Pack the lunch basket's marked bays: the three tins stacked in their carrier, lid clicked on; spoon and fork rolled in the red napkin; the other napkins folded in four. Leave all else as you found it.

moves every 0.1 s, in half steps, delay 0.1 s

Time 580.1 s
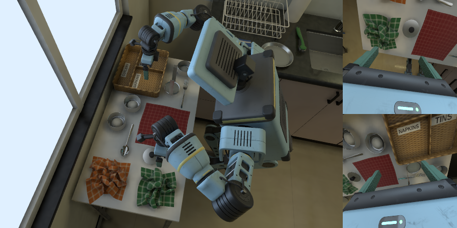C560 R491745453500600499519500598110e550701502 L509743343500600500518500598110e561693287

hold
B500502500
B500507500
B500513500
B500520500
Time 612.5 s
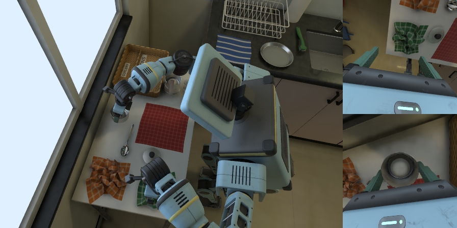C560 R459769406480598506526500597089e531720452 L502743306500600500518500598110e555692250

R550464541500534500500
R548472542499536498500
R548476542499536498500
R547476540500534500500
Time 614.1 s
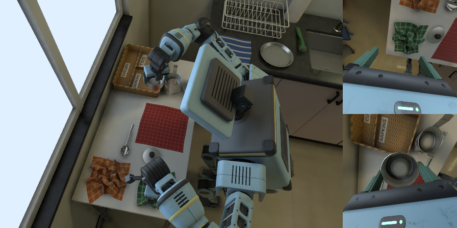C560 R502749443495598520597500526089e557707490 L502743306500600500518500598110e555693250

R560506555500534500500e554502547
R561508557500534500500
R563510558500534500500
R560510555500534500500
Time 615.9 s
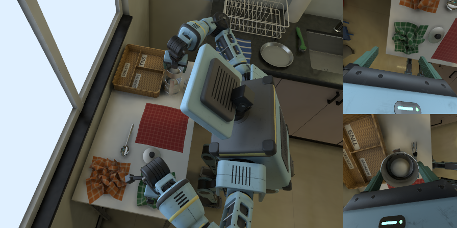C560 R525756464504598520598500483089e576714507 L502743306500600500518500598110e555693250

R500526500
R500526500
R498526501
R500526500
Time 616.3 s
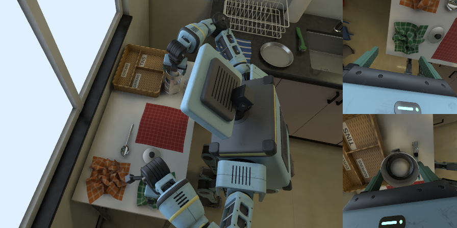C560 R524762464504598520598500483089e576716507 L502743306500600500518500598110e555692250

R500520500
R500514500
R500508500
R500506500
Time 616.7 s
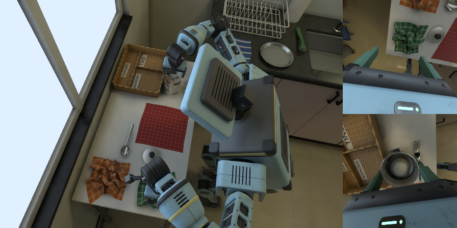C560 R524766464504598520598500483089e576717508 L502743306500600500518500598110e555692250

R500508500
R500512500
R500512500
R500512500
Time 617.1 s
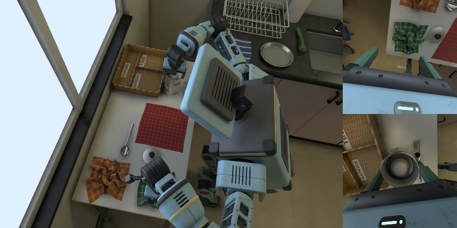C560 R524768464504598520598500483089e576718508 L502743306500600500518500598110e555692250

R500510500
R500506500
R500506500
hold
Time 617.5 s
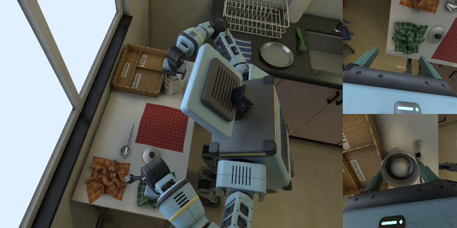C560 R524769464504598520598500483089e576719508 L502743306500600500518500598110e555692250

hold
R500502500501500502511
R500498500
R500484500
R500470500500500500500
R500466500e503480495
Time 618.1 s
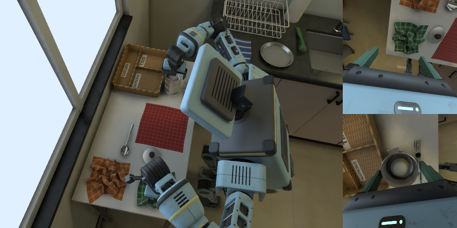C560 R524767464503598520598500483100e576718508 L502743306500600500518500598110e555692250

R500470500
R500482500
R500494500
hold
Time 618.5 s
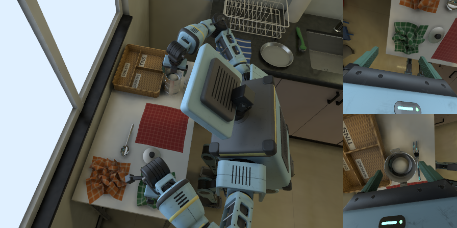C560 R524762464504598520598500483100e576715507 L502743306500600500518500598110e555692250

hold
R500478500
R499456496500498500496
R492446473498492499500
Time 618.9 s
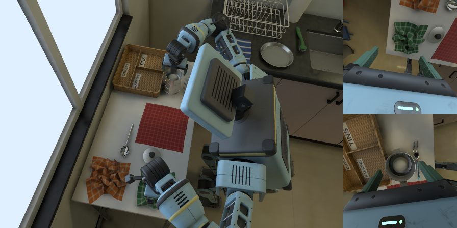C560 R524758464503598520599500483100e576714507 L502743306500600500518500598110e555692250

R487450448496482499494
R478474427493474498495e458472464
R474500414493468498494e448480459
R473514408491466498495e443490456
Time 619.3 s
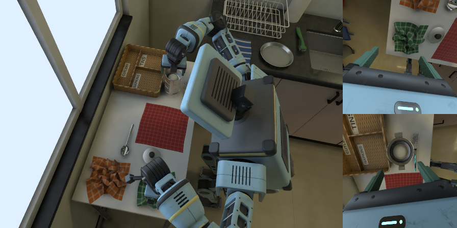C560 R520752449501599516600498501088e567708499 L502743306500600500518500598110e555693250

R472516406489466499494e443494454
R472516406489466497500e445498454
R474516405491466497495e443500448
R474516405491466498500e444504444
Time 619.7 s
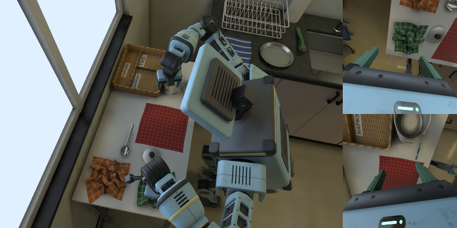C560 R514755429500600509596497526077e555707489 L502743306500600500518500598110e555692250

R474514405491468498496e448506445
R475518407491468498500e449510440
R477518409491468498496e453512439
R479524408494470500500e456512436
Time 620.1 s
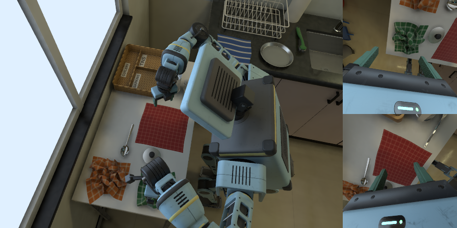C560 R509758409500600503587498549069e544709475 L502743306500600500518500598110e555693250

R480526410494472500500e459512431
R480530412496472499500
R480532412498474501496
R483534413498476501500
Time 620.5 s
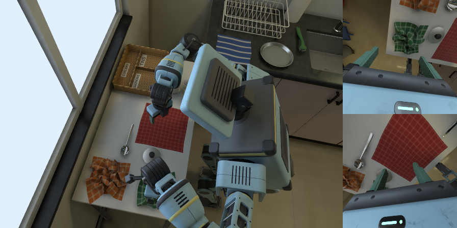C560 R504765389500600501575499566065e535713459 L502743306500600500518500598110e555693250

R485536415498476501500
R485538415500476500500
R485540413500476500496
R485542415500476500500
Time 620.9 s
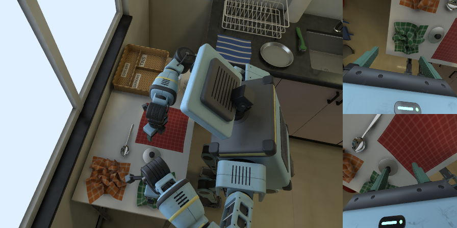C560 R501773371501600500562499579061e529718442 L502743306500600500518500598110e555693250

R485550423499478502500
R490566445499484502500e492534446
R493580471500492500500e493538469
R497570488e496534487
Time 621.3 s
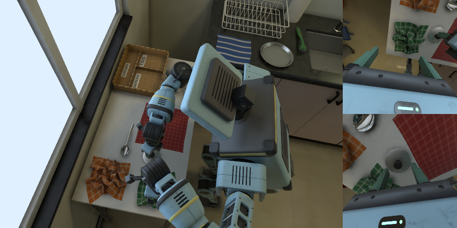C560 R499786358500600500552500585061e528726429 L502743306500600500518500598110e555692250

R499552498
R500522500
hold
hold
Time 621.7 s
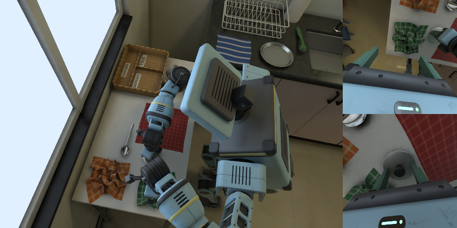C560 R499793358500600500552499586061e527730429 L502743306500600500518500598110e555692250

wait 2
R500506500500500500479
R500510500500500500460
R500508500500500500460
R500502500498500501460
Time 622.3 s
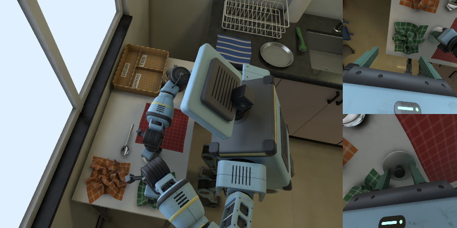C560 R499795358500600500552500585037e527730429 L502743306500600500518500598110e555692250

R501502502500500500470
hold
hold
R501482502
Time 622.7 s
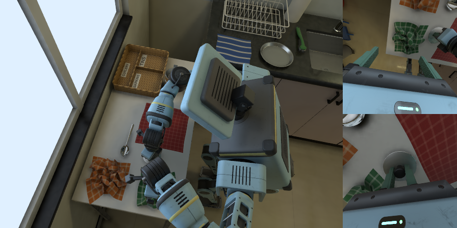C560 R499795358500600500552500586026e527730429 L502743306500600500518500598110e555692250

R501458504
R502434506
R503420512
R506414521
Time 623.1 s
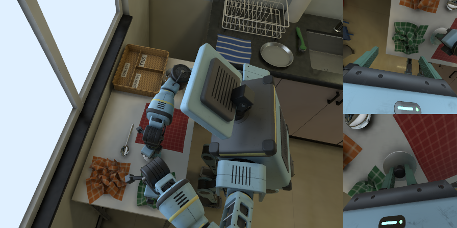C560 R499784359500600500552500585026e528724431 L502743306500600500518500598110e555692250

R508420533500502500500
R511436551500504500500
R516450568500506500500
R519462578500506500500e516470576
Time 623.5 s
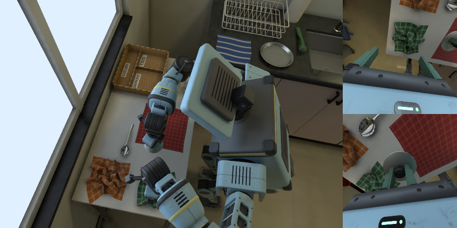C560 R501769368500600500554500584026e530716442 L502743306500600500518500598110e555692250

R520470582501506498500
R520474582501506498500
R520476582500506500500
R520476582500506500500
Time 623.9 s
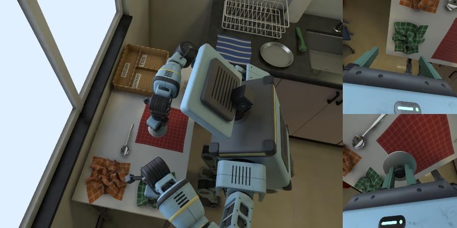C560 R505762385500600500557500582026e535712459 L502743306500600500518500598110e555693250

R519474584500506500500
R519474584502506499500
R520476582501506498500e541488567
R520476582499506498500
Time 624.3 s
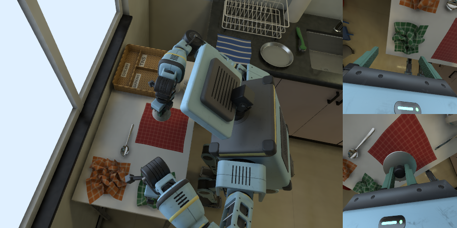C560 R510757404500600500561500579026e542711475 L502743306500600500518500598110e555693250

R521476584500506500500
R521478584500506500500
R521480584
R521484584502504499500
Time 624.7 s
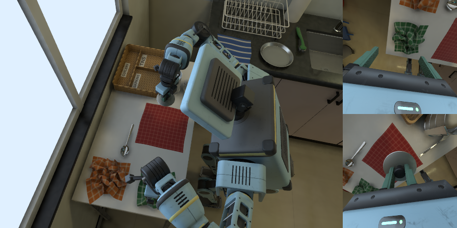C560 R514752422500600499564501576026e553712489 L502743306500600500518500598110e555693250

R521490584e554510555
R521494585e558512554
R519496586e559516551
R519498586e560518547
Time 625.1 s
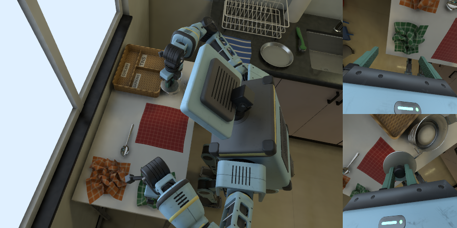C560 R519750440500600500565500576026e565715501 L502743306500600500518500598110e555693250

R521500585e561518542
R521502585
R520508580
R513520552
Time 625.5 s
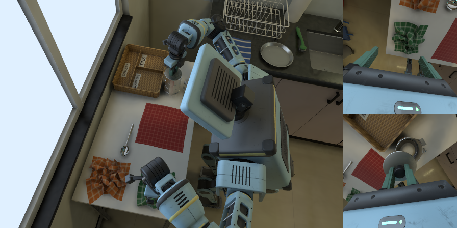C560 R523750459500600500565500576026e578720509 L502743306500600500518500598110e555693250

R504528522
R499520504
hold
R500500500
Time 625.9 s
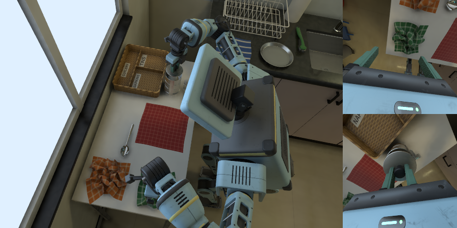C560 R524755463500600500565500576026e580722511 L502743306500600500518500598110e555693250

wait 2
R500504500
R500506500
R500510500
R500514500
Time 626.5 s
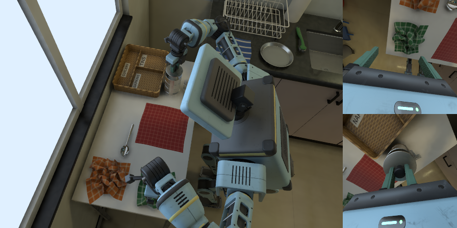C560 R524756464500600500565500576026e581723511 L502743306500600500518500598110e555693250

R500516500
R500514500
R500514500
R500514500
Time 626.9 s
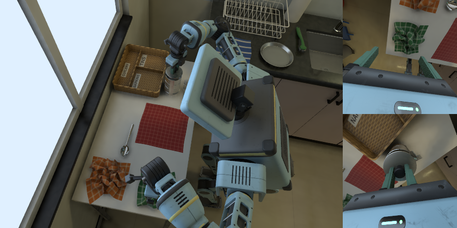C560 R524759463500600500565500576026e581724511 L502743306500600500518500598110e555693250

R500514500
R500514500
R500512500
R500508500
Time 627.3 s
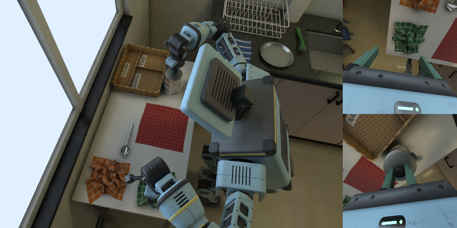C560 R525762464500600501565500576026e581726512 L502743306500600500518500598110e555693250

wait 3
R500502500
R500504500
R500506500
R500510500
R500512500
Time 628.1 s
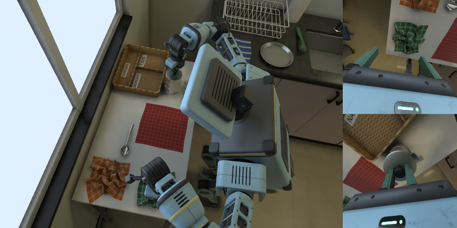C560 R524763463499600500565500576026e581726512 L502743306500600500518500598110e555693250

R501516502
R501520502
R501522502499500498500
R501524502
R501528502
R501530502
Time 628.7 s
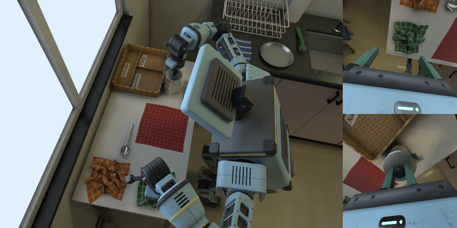C560 R524763463499600500565500576026e581726512 L503743306500600500518500598110e555693250

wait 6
R501528502
R501524502e505502503
R501518502e504496501
R501512502e505500503
R501506502
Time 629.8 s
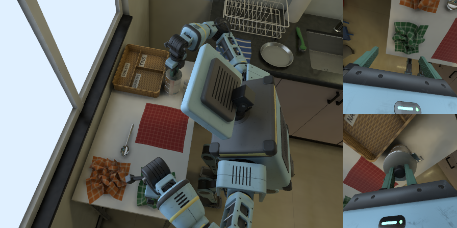C560 R524763463499600500565500576026e582725512 L502743306500600500518500598110e555693250

R501500502
R501494502
R500488500
R499484498
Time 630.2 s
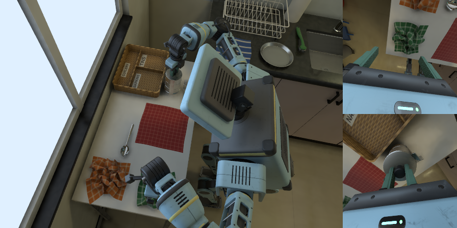C560 R524762464500600500566500576026e581725512 L502743306500600500518500598110e555693250

R501484498
R500486500
R500488500
hold
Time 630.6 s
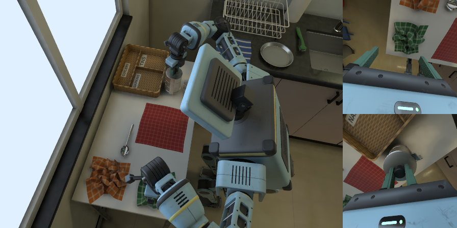C560 R525760464500600500565500576026e581724511 L502743306500600500518500598110e555693250

R500494500
hold
hold
hold
R500486500
